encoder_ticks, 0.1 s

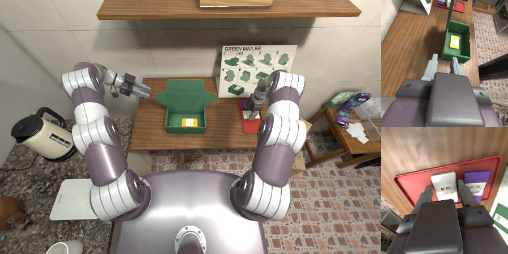R joints 19 62 13 64 0 41 -110, 540 -352 30, -1 0 -100, 100 2 -1, 66. L joints 24 66 -1 62 -131 -86 48, 556 221 191, -1 -83 -56, -100 0 1, 34. Torso joints 841. Base. Head 0 60. Camera 11 0 790, 50 0 -87, 0 -100 0
2264,2751,2200,2775,2050,2518,796,66,2317,2802,2033,2757,561,1069,2589,34,841,0,0,2048,2048,2731

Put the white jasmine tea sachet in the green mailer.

2264,2765,2202,2768,2050,2509,796,66,2317,2802,2033,2757,561,1069,2589,34,841,0,0,2048,2047,2731
